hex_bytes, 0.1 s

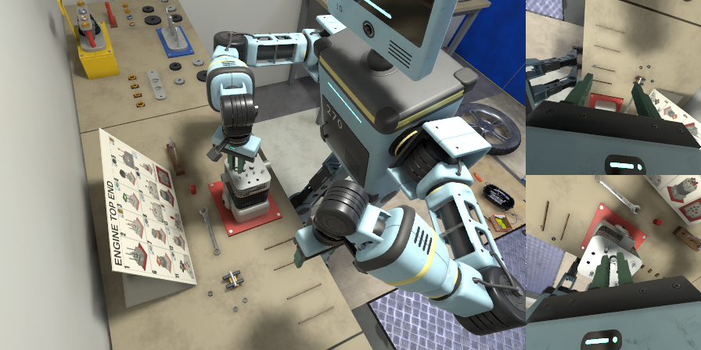R -16 683 521, 1 100 0, -93 1 37, 14. L 167 643 259, 0 100 0, -91 0 -41, 70. Base. Camera 920, 7 81 59, 100 -8 0

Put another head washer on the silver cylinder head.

8147CF810800800800FFF8008008008008008005CF800800800
